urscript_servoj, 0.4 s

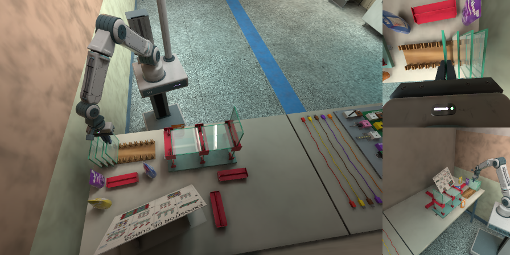R joints 34 35 -7 94 12 43 -35, 522 -349 1026, 17 -4 -99, -21 -98 0, 4. Torso joints 594. Base. Camera 1059 -78 1825, -50 17 -85, 35 94 -1
servoj([0.5888, 0.6089, -0.1196, 1.6398, 0.2077, 0.7520, -0.6109])
rq_move(247)
set_torso([0.594])
set_base([0.000, 0.000, 0.0000])

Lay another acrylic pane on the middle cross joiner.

servoj([0.4922, 0.4854, -0.1410, 1.6162, 0.1635, 0.8929, -0.4923])
rq_move(255)
set_base([0.000, 0.000, 0.0004])
